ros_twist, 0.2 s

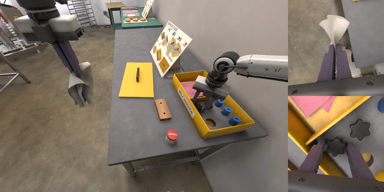R 481 -284 50, 0 0 -100, -57 -82 0, 50. L 469 243 273, 0 0 -100, 5 -100 0, 4. Base. Head 0 48. Camera 149 0 503, 67 0 -74, 0 -100 0

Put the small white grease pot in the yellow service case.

right_twist: {linear: {x: -0.001, y: -0.001, z: 0.098}, angular: {x: 0.00, y: 0.00, z: 0.00}}
right_gripper: {position: 0.050}
left_twist: {linear: {x: 0.000, y: 0.000, z: 0.000}, angular: {x: 0.00, y: 0.00, z: 0.00}}
left_gripper: {position: 0.000}
cmd_vel: {linear: {x: 0.000, y: 0.000}, angular: {z: 0.00}}
head: {pan: 0.00, tilt: 0.00}
